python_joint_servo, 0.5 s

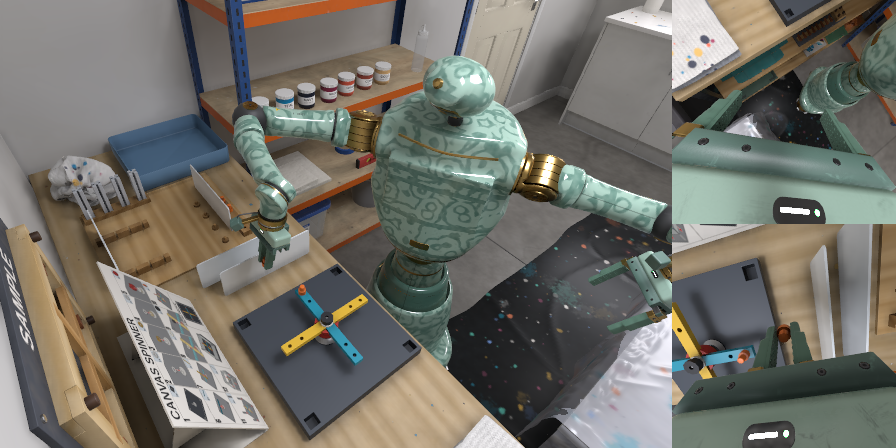R joints 118 64 -110 115 115 -99 109, 480 -334 156, 17 -11 -98, -48 -88 2, 19. L joints -24 80 60 110 163 -121 -10, 361 411 274, 15 -54 -83, -96 -27 1, 110. Torso joints 289. Base. Camera 1047 73 934, -68 -26 -68, -40 91 4
right.servo_j([2.062, 1.112, -1.928, 2.003, 2.001, -1.720, 1.905])
right.gripper.move(0.019)
left.servo_j([-0.428, 1.396, 1.050, 1.927, 2.840, -2.120, -0.171])
left.gripper.move(0.110)
torso.move(0.289)
base.move(0.000, 0.000, 0.000)

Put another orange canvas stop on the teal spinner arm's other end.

right.servo_j([2.023, 0.722, -1.899, 1.794, 2.056, -1.673, 2.057])
right.gripper.move(0.015)
left.servo_j([-0.428, 1.395, 1.049, 1.926, 2.840, -2.120, -0.172])
